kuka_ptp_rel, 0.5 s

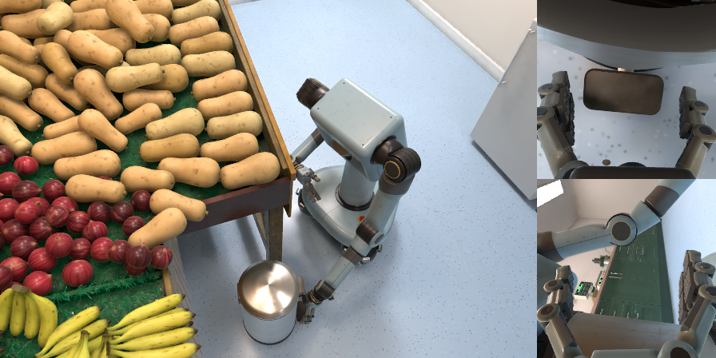R joints -18 6 112 106 -84 153, 227 -43 433, 14 98 13, 7 12 -99, 104. L joints 36 4 41 31 -31 -49, 536 235 56, 38 -20 -90, -44 -90 1, 104. Torso joints 24. Camera 1024 681 1864, -36 -50 -79, -80 60 -1

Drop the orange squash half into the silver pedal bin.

R: GRIP(103.4)
L: PTP_REL {A1 -10.46, A2 -4.32, A3 19.54, A4 -17.16, A5 1.41, A6 25.81}
